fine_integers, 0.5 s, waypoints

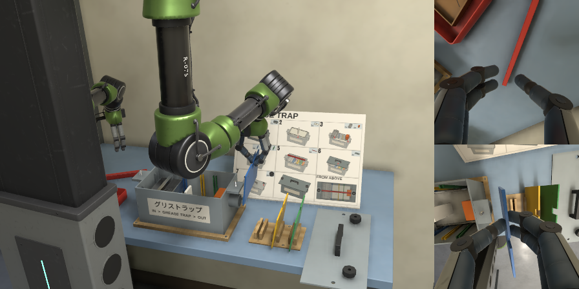R 404 -239 233, 14 0 -99, 7 -100 1, 0, tips 0 -7 144, 12 7 146, -12 8 146. L 533 338 136, -8 -8 -99, 67 73 -12, 23, tips 0 20 146, 12 -19 146, -12 -19 146. Base. Camera -701 -666 831, 82 40 -42, 41 -91 -6
40424,-23930,23251,31296,1173,2177,0,0,-674,14381,1152,735,14571,-1152,788,14551,53289,33819,13631,-11271,-28759,1622,2251,0,2034,14572,1152,-1930,14632,-1151,-1924,14649,0,0,0

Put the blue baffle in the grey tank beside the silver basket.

40455,-8826,27060,30418,1360,1946,0,0,2202,12409,1151,-1692,13173,-1152,-1687,13206,54094,35183,13446,-14256,-27499,1150,2215,0,2029,14576,1151,-1876,14627,-1152,-1868,14649,-5,-2,0
